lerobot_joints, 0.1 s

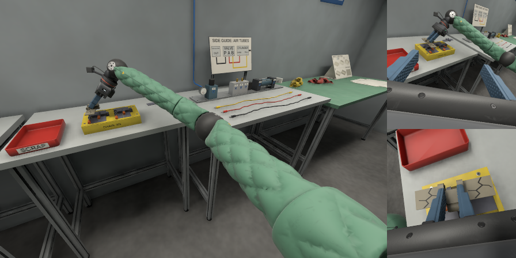R joints 82 4 -57 58 -84 81 -44, 954 211 960, -5 69 -72, 100 7 0, 20. L joints 16 48 36 145 -94 70 10, 512 381 1104, 81 -58 -7, -59 -81 -1, 110. Torso joints 446. Base. Camera 147 -24 1230, 82 -27 -50, -31 -95 1
{"right_j1.pos": 82.2, "right_j2.pos": 4.4, "right_j3.pos": -56.8, "right_j4.pos": 58.4, "right_j5.pos": -84.4, "right_j6.pos": 80.7, "right_j7.pos": -43.7, "right_grip.pos": 19, "left_j1.pos": 15.8, "left_j2.pos": 48.0, "left_j3.pos": 36.0, "left_j4.pos": 144.6, "left_j5.pos": -94.4, "left_j6.pos": 69.5, "left_j7.pos": 9.6, "left_grip.pos": 100, "t1.pos": 445.9, "forward.pos": 0.0, "left.pos": 0.0, "turn_left.pos": 0.0}

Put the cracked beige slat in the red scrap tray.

{"right_j1.pos": 82.1, "right_j2.pos": 1.7, "right_j3.pos": -57.9, "right_j4.pos": 60.1, "right_j5.pos": -87.9, "right_j6.pos": 76.6, "right_j7.pos": -36.7, "right_grip.pos": 0, "left_j1.pos": 15.7, "left_j2.pos": 48.0, "left_j3.pos": 36.0, "left_j4.pos": 144.7, "left_j5.pos": -94.5, "left_j6.pos": 69.5, "left_j7.pos": 9.5, "left_grip.pos": 100, "t1.pos": 447.0, "forward.pos": 0.0, "left.pos": -0.1, "turn_left.pos": 0.0}
